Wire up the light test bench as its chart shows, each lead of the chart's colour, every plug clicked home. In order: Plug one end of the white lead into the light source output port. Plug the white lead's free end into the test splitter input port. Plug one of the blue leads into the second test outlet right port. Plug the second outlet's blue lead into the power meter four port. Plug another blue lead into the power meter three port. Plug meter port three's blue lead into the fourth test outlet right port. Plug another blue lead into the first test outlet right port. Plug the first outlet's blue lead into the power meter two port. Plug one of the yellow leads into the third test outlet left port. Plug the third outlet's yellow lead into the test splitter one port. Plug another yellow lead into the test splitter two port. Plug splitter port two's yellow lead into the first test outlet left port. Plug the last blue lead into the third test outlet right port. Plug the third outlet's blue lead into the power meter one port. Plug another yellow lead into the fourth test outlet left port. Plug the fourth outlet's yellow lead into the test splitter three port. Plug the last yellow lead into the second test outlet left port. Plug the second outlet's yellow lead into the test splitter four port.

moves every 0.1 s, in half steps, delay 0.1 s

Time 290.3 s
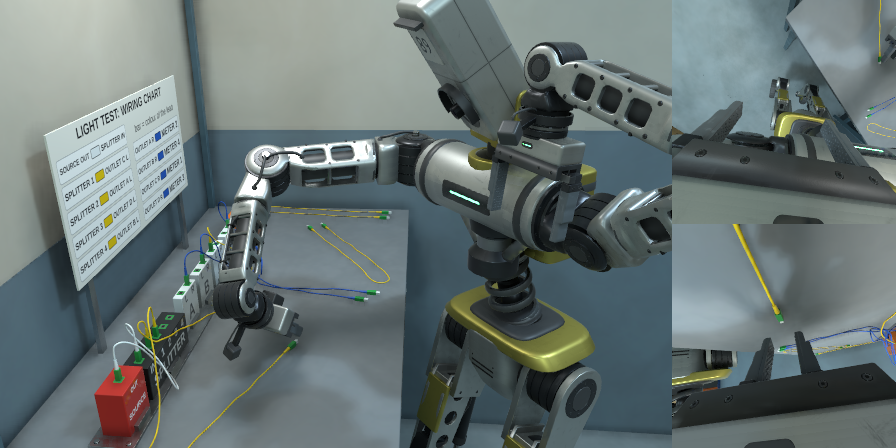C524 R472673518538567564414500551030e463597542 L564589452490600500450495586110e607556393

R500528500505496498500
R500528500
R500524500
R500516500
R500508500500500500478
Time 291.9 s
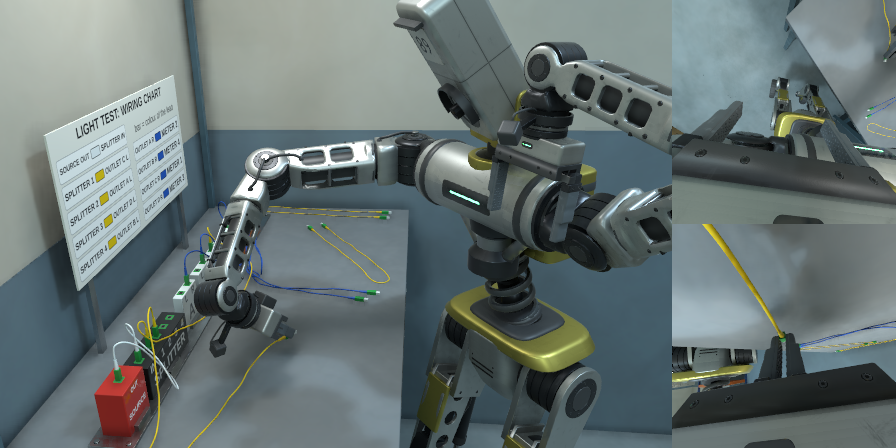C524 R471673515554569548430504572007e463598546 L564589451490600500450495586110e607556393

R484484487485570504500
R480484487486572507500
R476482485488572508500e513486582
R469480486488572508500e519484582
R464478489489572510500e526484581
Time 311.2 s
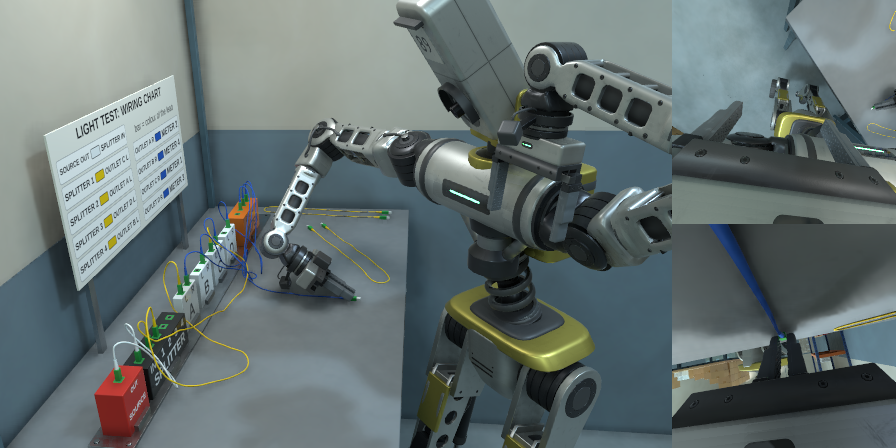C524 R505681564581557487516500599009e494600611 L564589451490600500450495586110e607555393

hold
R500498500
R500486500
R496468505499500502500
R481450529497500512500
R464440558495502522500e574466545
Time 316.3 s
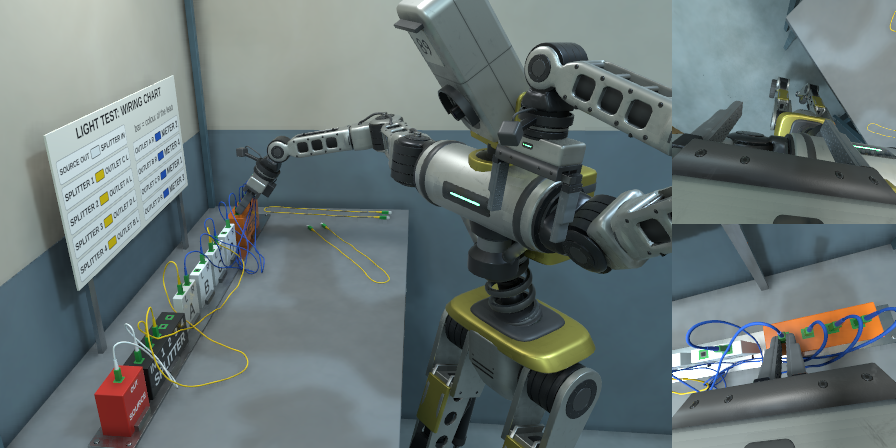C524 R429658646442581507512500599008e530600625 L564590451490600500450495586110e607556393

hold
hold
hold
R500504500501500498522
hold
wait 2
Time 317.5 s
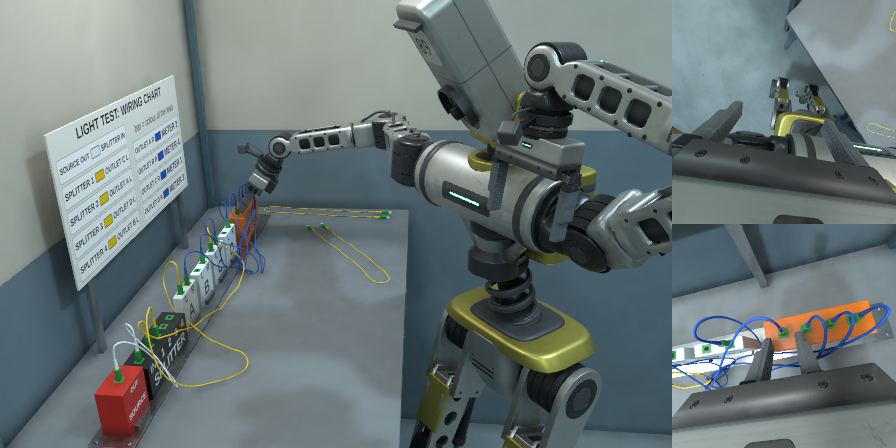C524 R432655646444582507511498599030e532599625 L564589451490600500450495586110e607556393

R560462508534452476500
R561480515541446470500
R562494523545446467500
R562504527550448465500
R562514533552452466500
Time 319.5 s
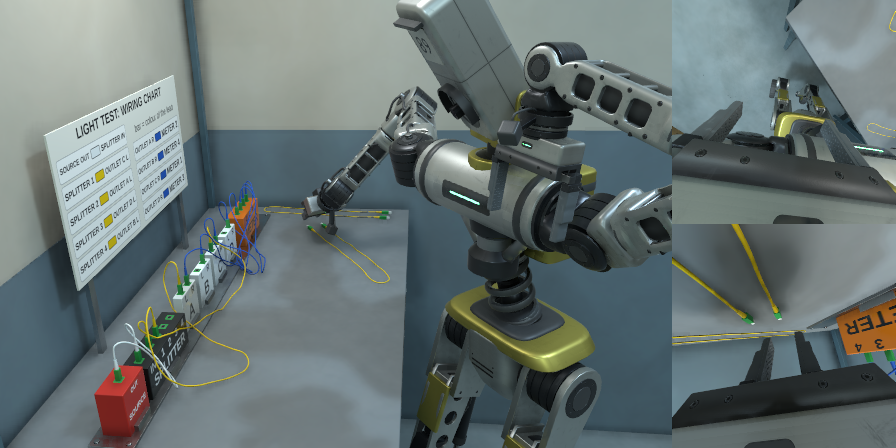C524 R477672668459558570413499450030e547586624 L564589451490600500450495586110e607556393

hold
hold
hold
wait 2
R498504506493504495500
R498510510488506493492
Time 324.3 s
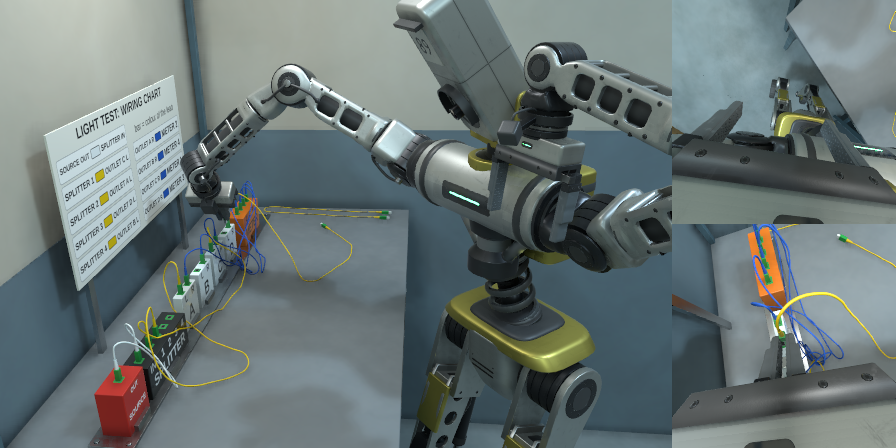C524 R424650613510578561599499485007e477561578 L564589451490600500450495586110e607556393

R497516503e495516507
R499506502500500500500e499506506
hold
hold
hold
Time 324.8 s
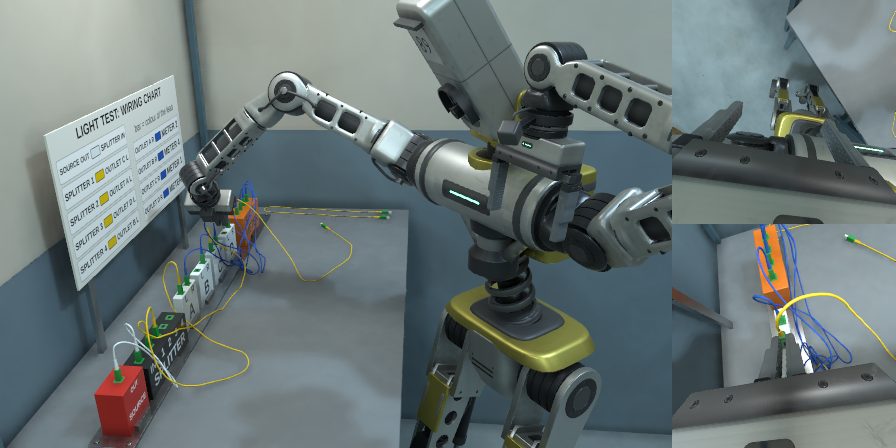C524 R423653613508577564599500487007e475565579 L564589451490600500450495586110e607556393

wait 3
R499506497
R498512495
R498514495
R499510497
R500510500
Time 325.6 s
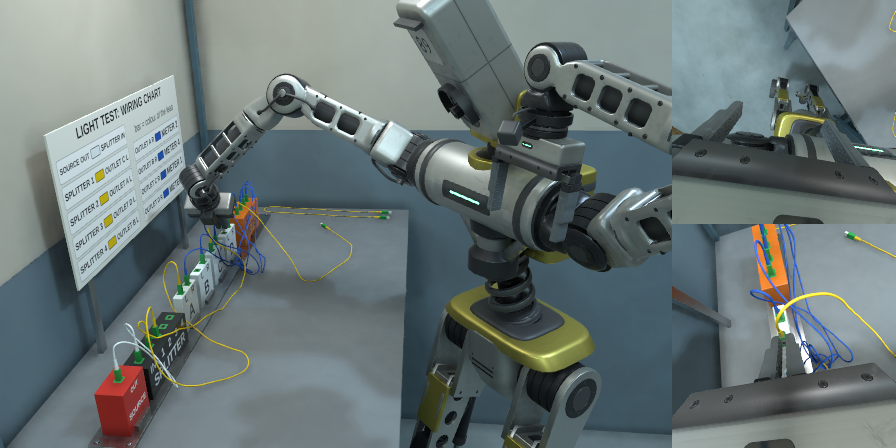C524 R423655613509577564599500487007e474567578 L564589451490600500450495586110e607556393

R500514500
R502522501
R502528501
R502530501
R501534503
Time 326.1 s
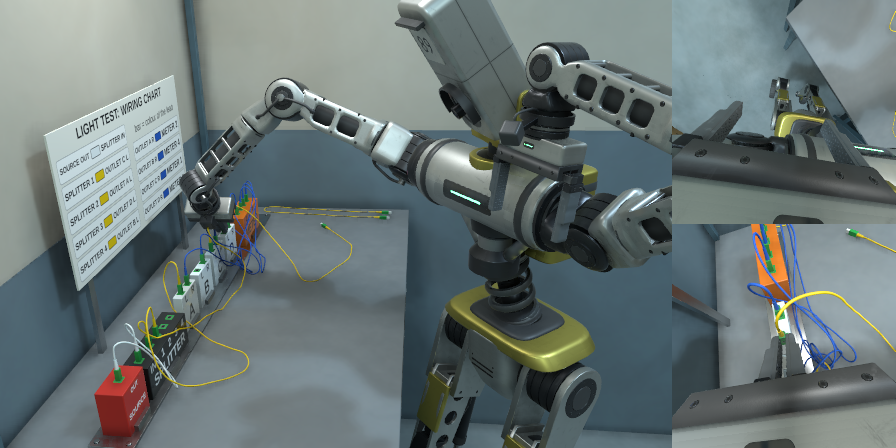C524 R423657612508575565599500487007e473569577 L565589451490599500450495586110e607556393

hold
hold
hold
hold
R502514501
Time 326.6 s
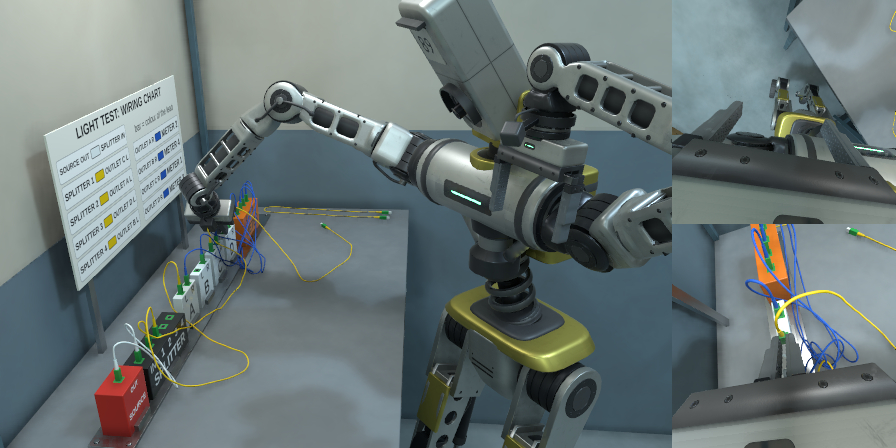C524 R423658612508575566599500487007e472570576 L565590451490599500450495586110e607556393

R502506501
R502504501
hold
hold
hold
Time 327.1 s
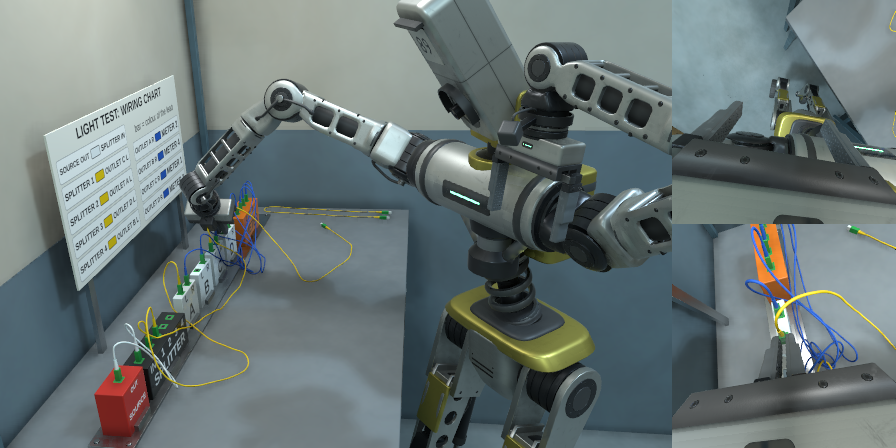C524 R423658612508576564599500487007e473569577 L564589451490600500450495586110e607556393

R502504501
hold
hold
R502504501498500499511
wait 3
R501496498
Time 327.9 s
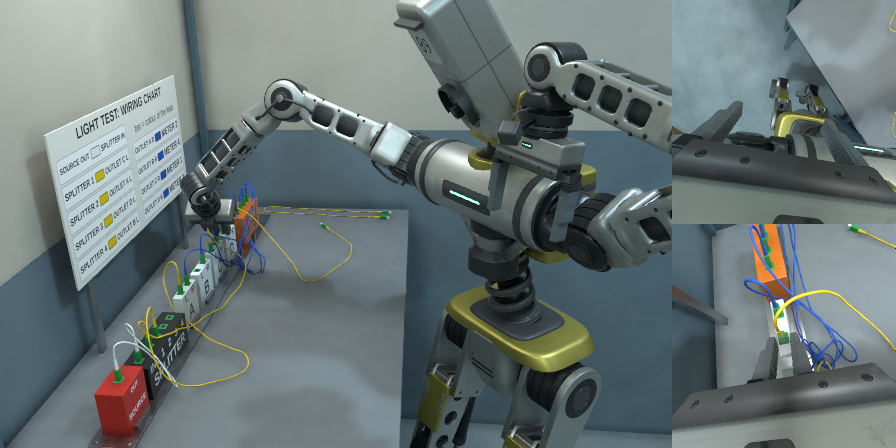C524 R423658612508577564599500487019e473569578 L564589451490600500450495586110e607556393

R500488496
R498472488
R496454479
R497442472e517472507
R497440472e518474510
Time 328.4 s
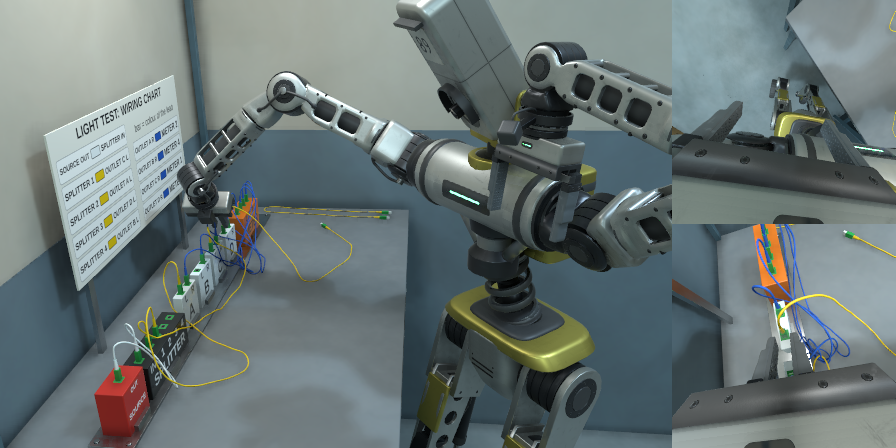C524 R423651609508577564599500487018e474565577 L564589451490600500450495586110e607556393

R497446477e514476502
R497458481e510484502
R497474486e508494508
R499488493e504502511
R499494497e503502508
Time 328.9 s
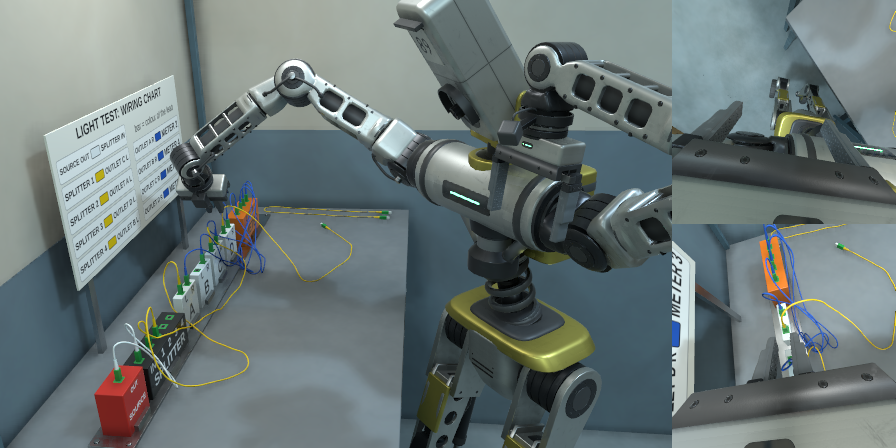C524 R422640604508577564599500487018e478560579 L564589451490600500450495586110e607556393

R500498500
hold
hold
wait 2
R500500500500500500512
hold
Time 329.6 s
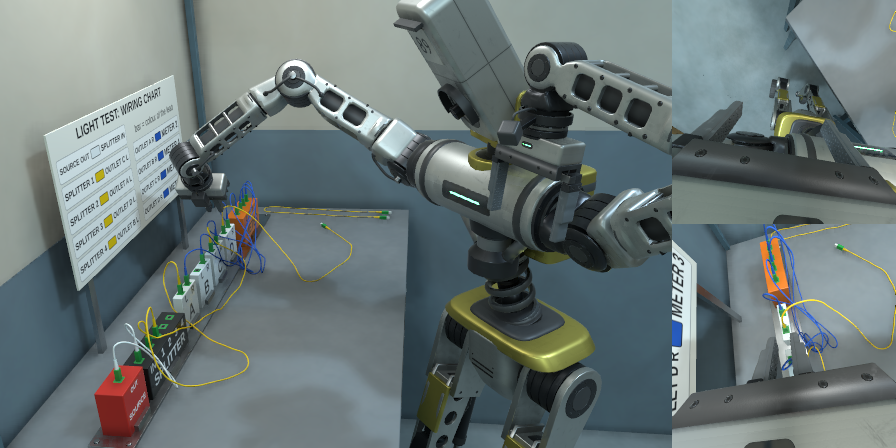C524 R422639604509577564599500487018e478560580 L564589451490600500450495586110e607556393

hold
hold
R502496505499502502500
R505486513497506507500
R511472529491512516500
R520458550484522526500
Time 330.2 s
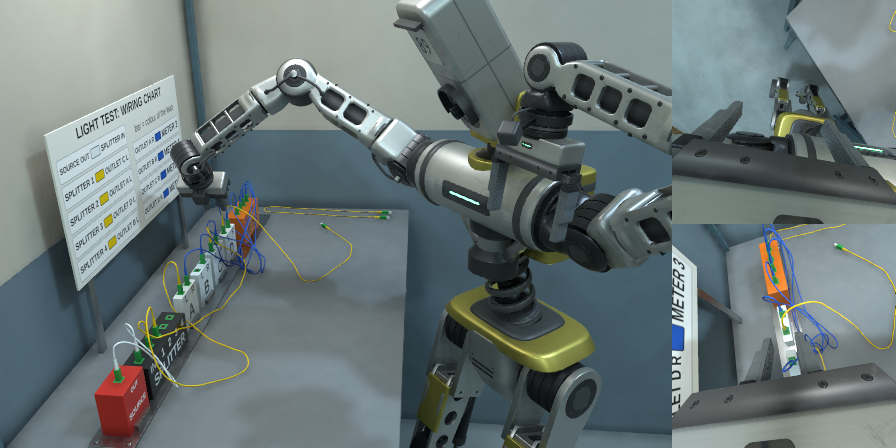C524 R422638605508577563599502485030e480559582 L564589451490600500450495586110e607556393

R533456564479530534500
R543460571477534538500
R549470569474538541500
R551480568471540542500
R556492566468542543500e605488550
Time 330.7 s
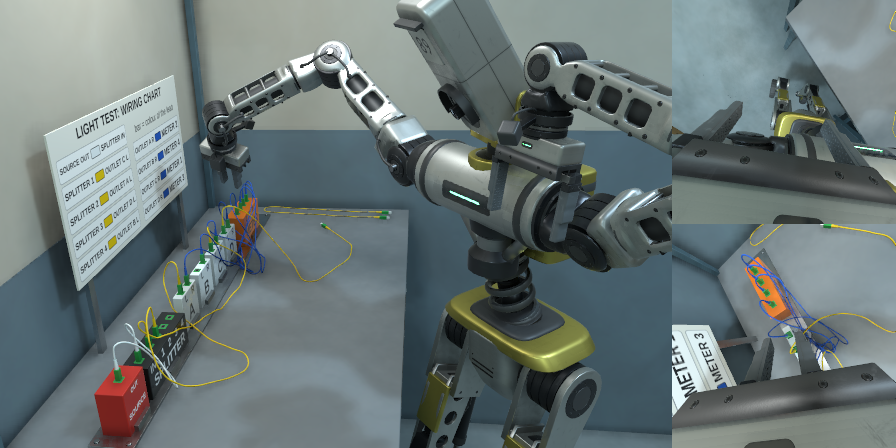C524 R432628622496589546586526456030e501553601 L564589451490600500450495586110e607556393

R559500565467546547500e605490539
R558510562466548548500
R557520560467550547500
R556530557467552547500
R552536555467554547500
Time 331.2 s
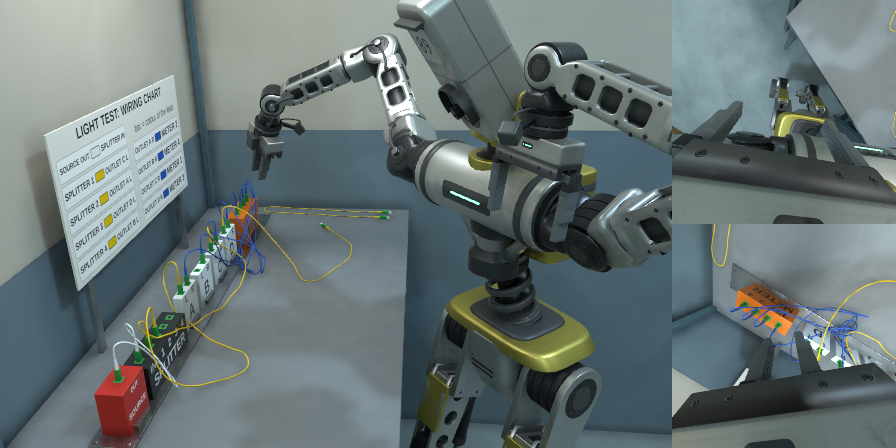C524 R447629638470593524544535418030e529553612 L564589451490600500450495586110e607556393

R551542553469556546500
R551548553474556545500
R549554552478558541500
R546558550481558538500
R546562546486556533500
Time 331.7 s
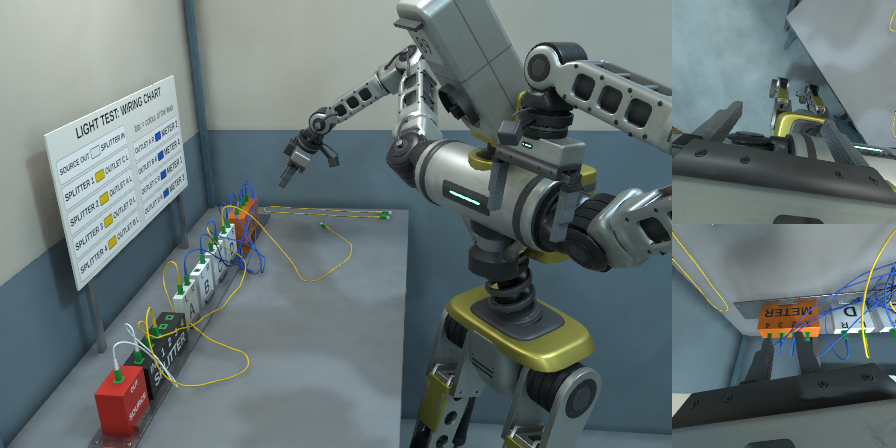C524 R461641653444580523484516403030e546558615 L564589451490600500450495586110e607556393

R546564544490556528500
R550566546494556524500e396498494
R555568548500558520500e408526506
R559566545508556517500
R559562541512552512500
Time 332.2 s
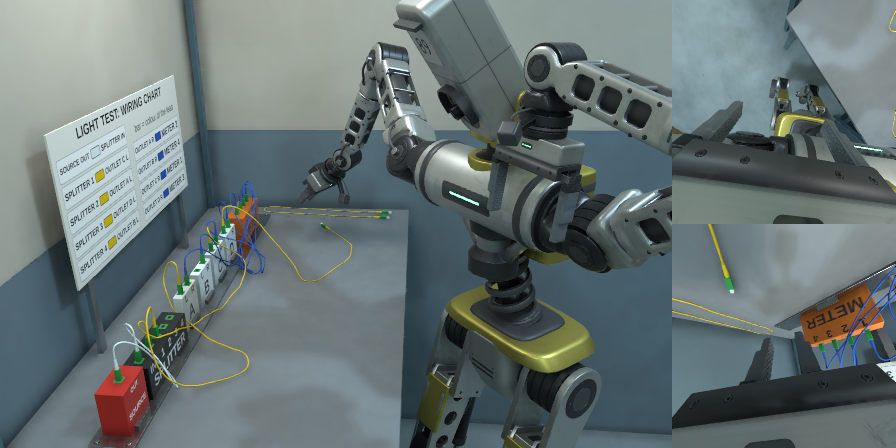C524 R473657663442568544439499421030e527557614 L564590451490600500450495586110e607556393

R549554532513542506500
R536540522512530503500
R523528512510518502500
R510518507506510501500
R503510503
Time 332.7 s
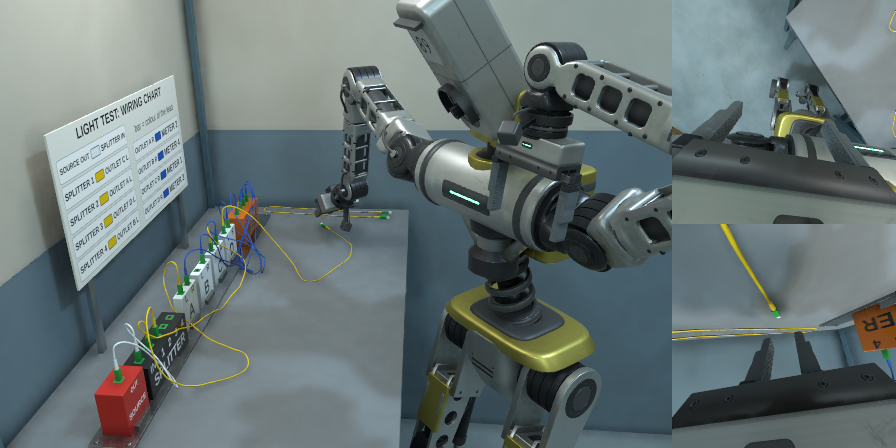C524 R486671672459558571413500450030e514570617 L564589451490600500450495586110e607556393

hold
hold
R498500499
hold
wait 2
R500506500493494497500
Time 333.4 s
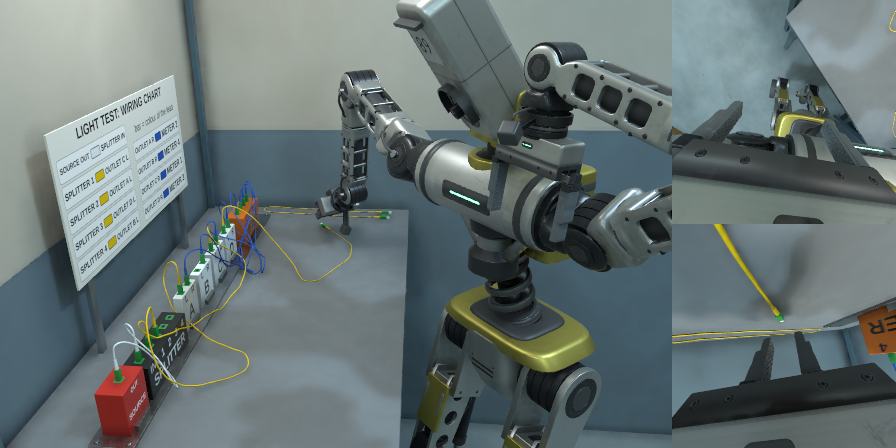C524 R486673673460557572412500452030e513571617 L564589451490600500450495586110e607556393

R501512498487490494492
R500520500488492493500
R498530499492496494500
R499530497496498498500
R500524500
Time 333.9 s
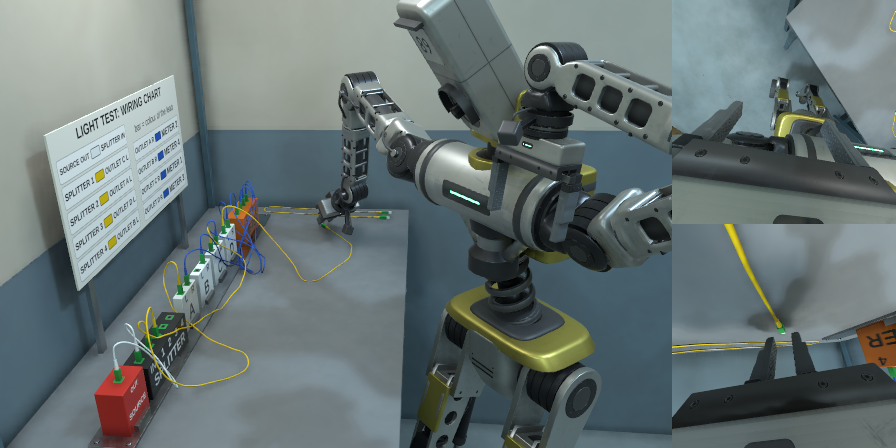C524 R486678672459565565415500447022e513572618 L564589451490600500450495586110e607556393

R500514500
R500508500500500500478
hold
hold
hold
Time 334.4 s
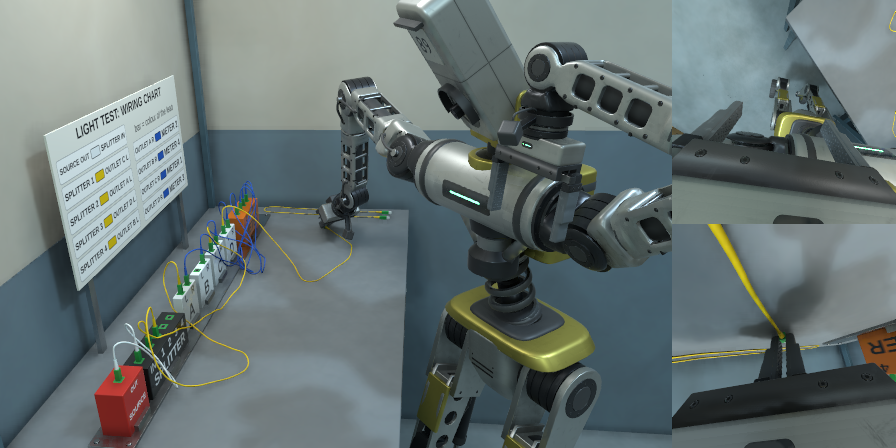C524 R486681672459564565415500447007e511576618 L564589451490600500450495586110e607556393

R500498500
R500486500
R499470497500502500500
R495456481505512504500
R488448458511524509500
R483448438513534510500
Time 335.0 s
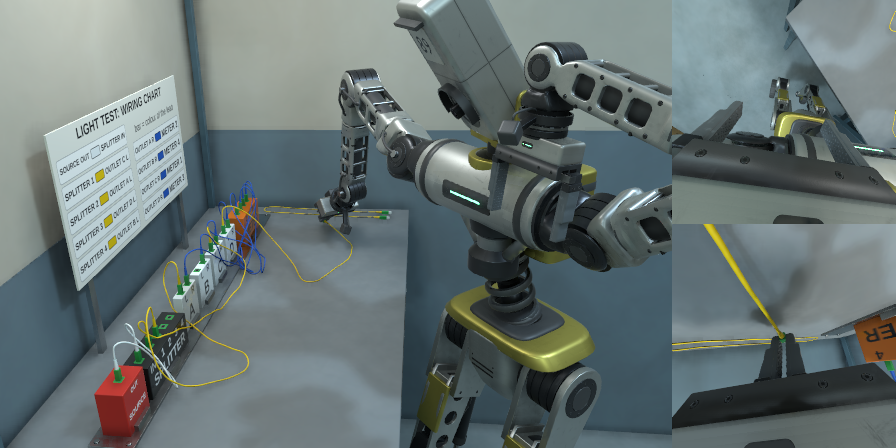C524 R486675671460563567414499450007e513570617 L564589452490600500450495586110e607556393

R484450426512538507500
R484450410508536506500
R483450399502530505500
R483450393494524504500e518478495
R482454390487518501500e523480497
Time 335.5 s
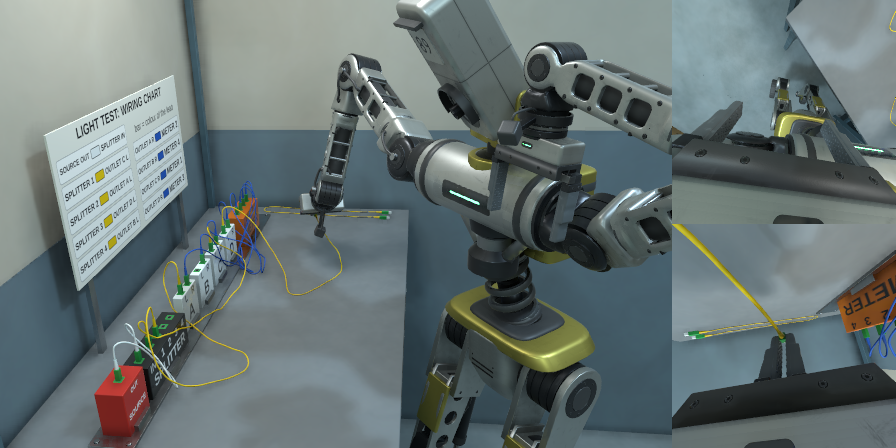C524 R481660646481555581402495480007e512562613 L564589451490600500450495586110e607556393

R480456389482510501500
R479456386478506501500
R479460386474502500500
R478462386471498501500
R476466385468496499500
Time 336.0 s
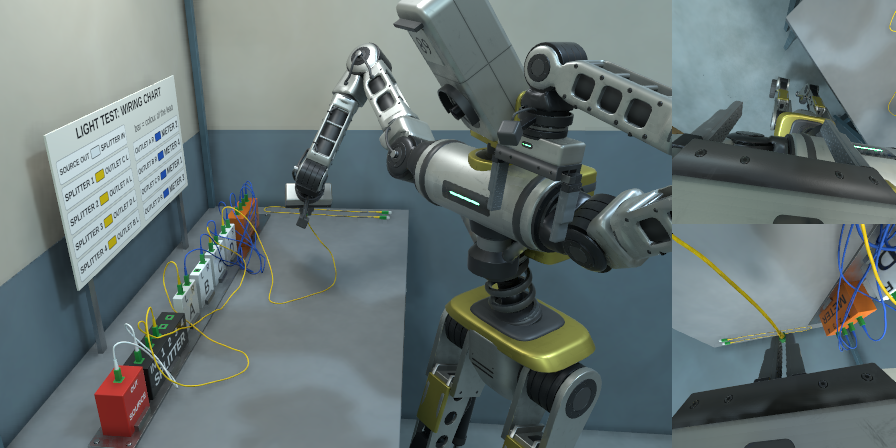C524 R476648616487570570401493488007e518557612 L564589451490600500450495586110e607556393

R476468385466494498500e506522516
R473472386463492499500
R471474385461490499500
R469476386459488495500
R464480386457488494500
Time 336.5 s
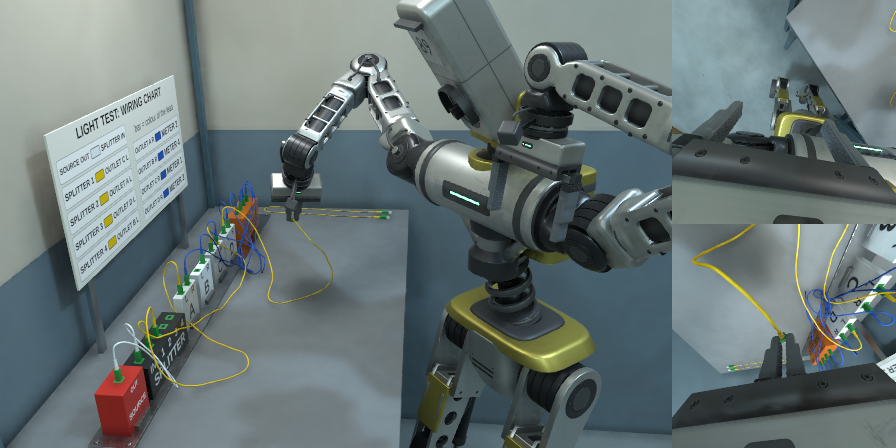C524 R470640585485589543402491483007e518563615 L564589451490600500450495586110e607556393

R462484387455488494500
R458488390456488492500
R455492393456488490500
R453496397456488490500
R448500399455490489500
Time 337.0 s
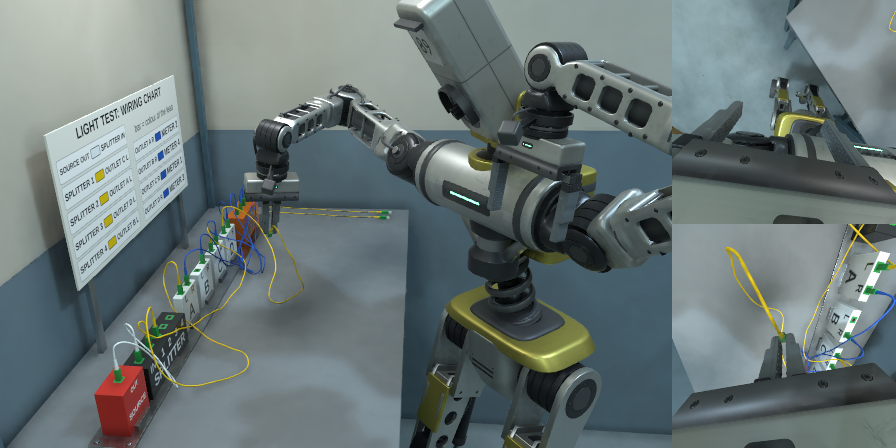C524 R459636556490599503403491475007e504581616 L564589451490600500450495586110e607556393

R443504401455492487500
R437512405455494487500e438612443
R430516409457498488500e447588436
R425522415460502487500e456572435
R419530421460508487500
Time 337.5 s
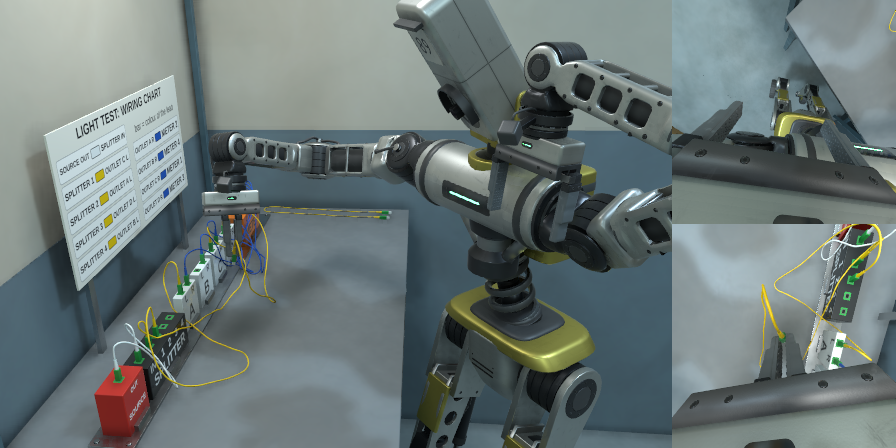C524 R442638530503593463404492474007e486610603 L564589451490600500450495586110e607556393

R413536430464518489500
R410542437468528488500
R411546448475536492500
R418548462483540493500
R436542477493534497500
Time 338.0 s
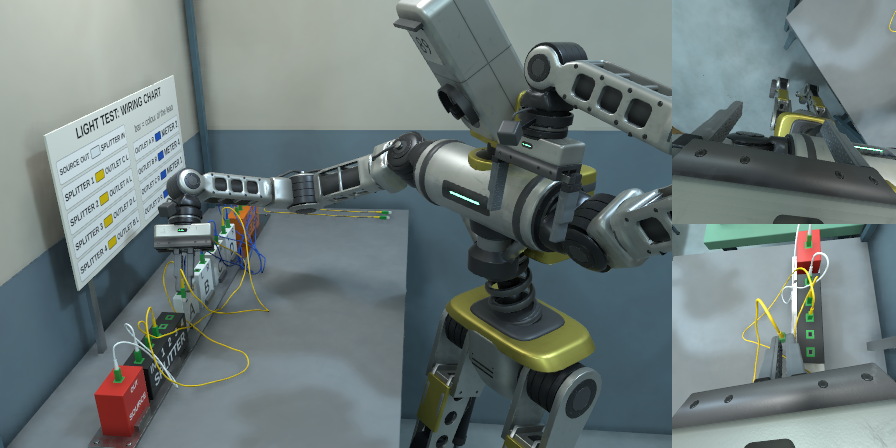C524 R419649513501578437400498496007e478625586 L564589451490600500450495586110e607556393

R455536487498526499500
R474524495500514500500
R488516502500506500500
R496506500
hold
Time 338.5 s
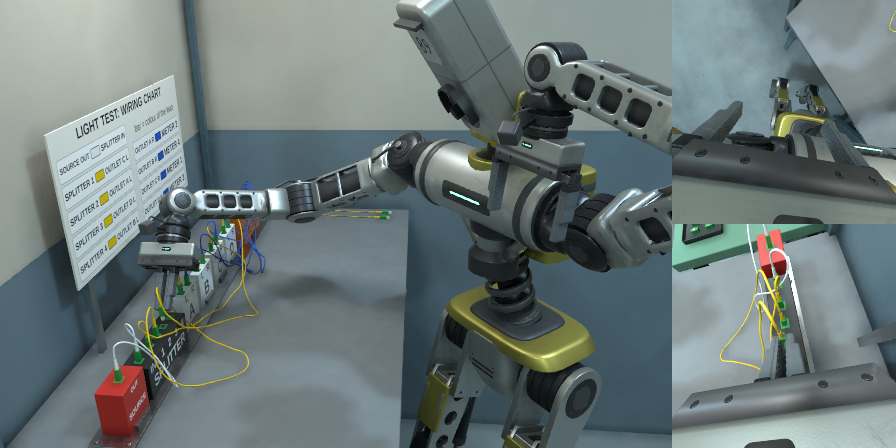C524 R411656511492576436401500512007e477628580 L564589451490600500450495586110e607556393

hold
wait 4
R499510502
R497518503
R497518501
R498512499
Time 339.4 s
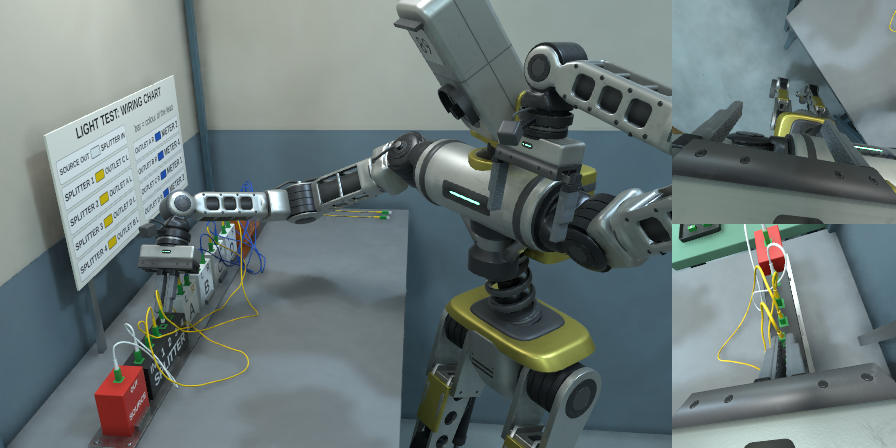C524 R411657511492576436401500512007e477629580 L564589451490600500450495586110e607556393

R500512500
R500514500
R500520500
R499528502
R500532500
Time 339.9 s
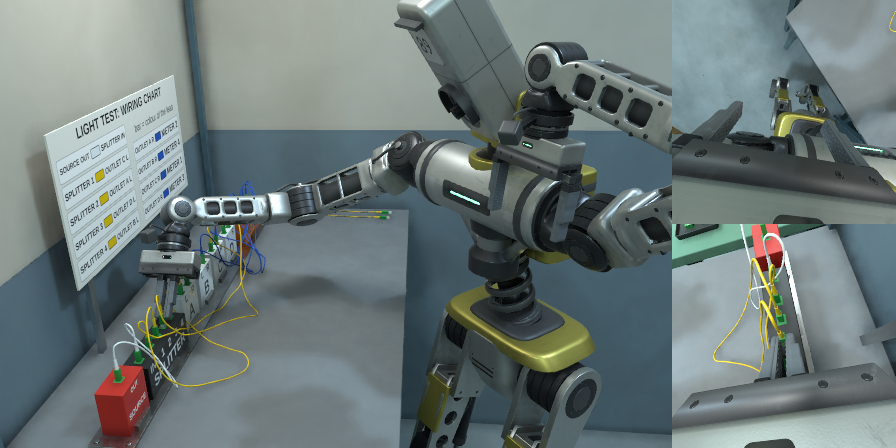C524 R410660511492576435401499512007e478630580 L564589452490599500450495586110e607556393

R500534500
hold
R500528500
hold
R500524500
R500514500
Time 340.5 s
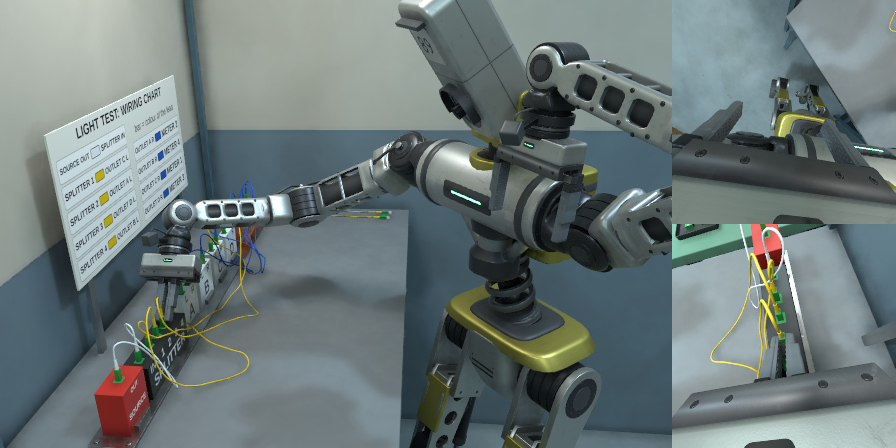C524 R410662511491575434401499512007e478631580 L565589451490599500450495586110e607556393

R500506500
R500504500
hold
hold
hold
hold
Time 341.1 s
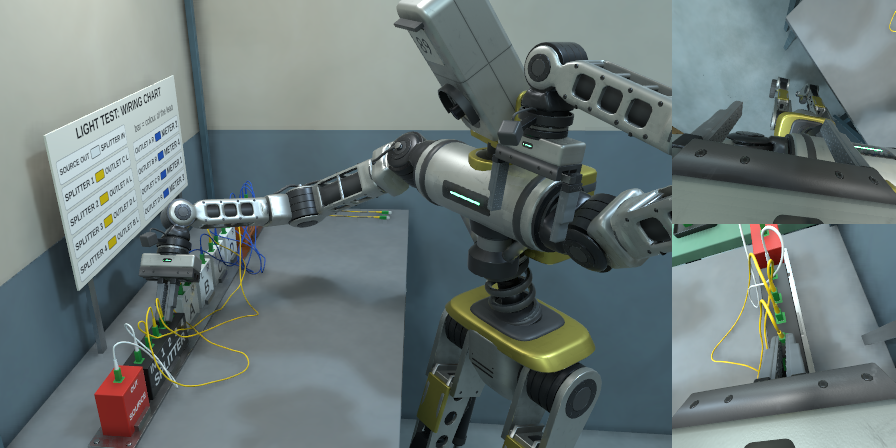C524 R410662511492576435401500512007e478630579 L564589451490600500450495586110e607556393

R500504500501500498523
hold
hold
R502500501
R502494505
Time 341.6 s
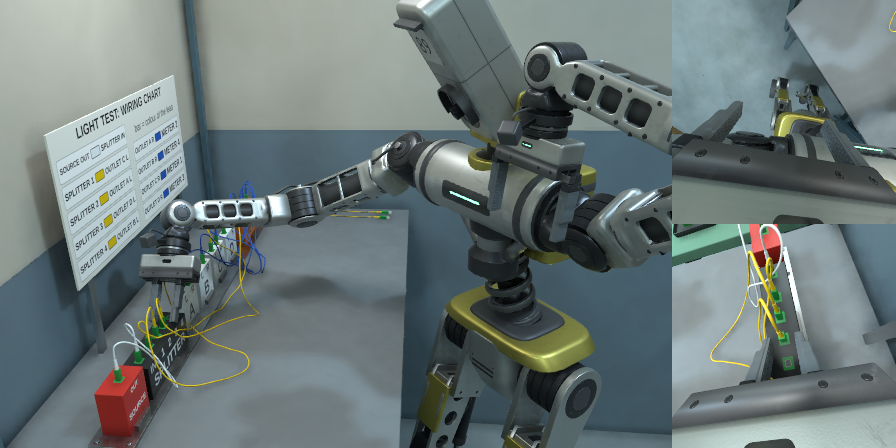C524 R410663511492576436401500512030e478630579 L564589451490600500450495586110e607556393

R502482516
R511460520500496500500
R529434519499490502500
R553422523503482499500
R575428537507474494500
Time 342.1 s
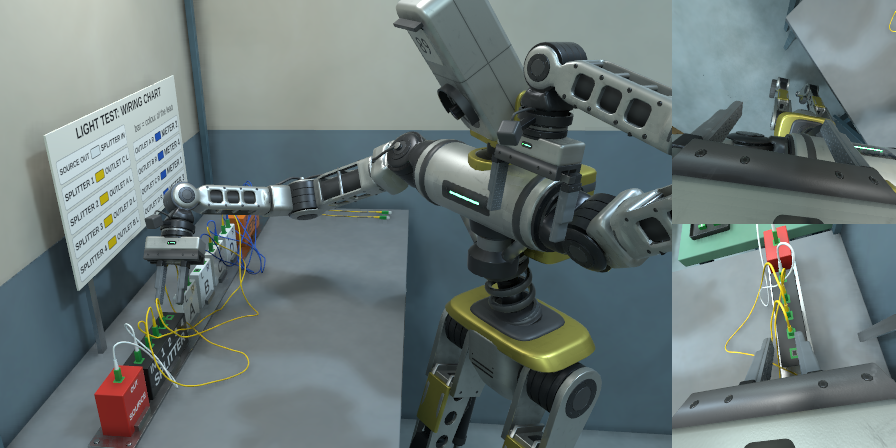C524 R415652515495576435400500507030e479627584 L564589451490600500450495586110e607556393

R588444553517476492500
R592460568528486490500e526450566
R592476579536500487500
R587490586541510485500
R582498588544516484500
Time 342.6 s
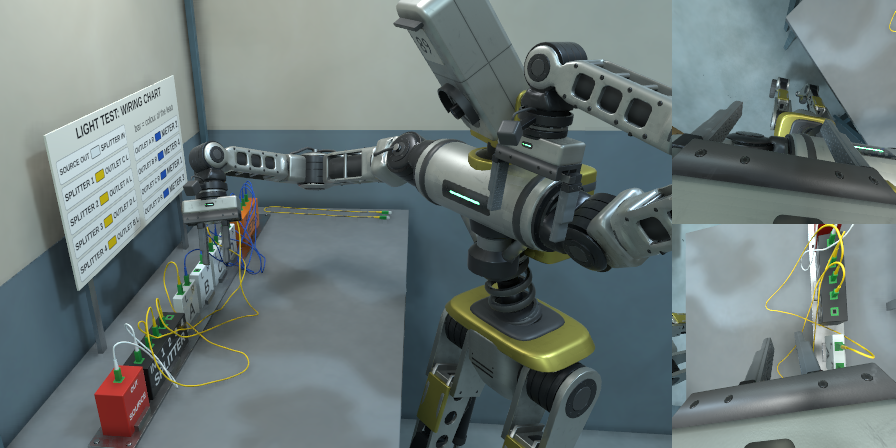C524 R438640532508589454400508498030e485616599 L564589451490600500450495586110e607556393

R578504591542522483500
R575510594542524483500
R572512595541524481500
R571514594540526478500e550390521
R567518597538528477500
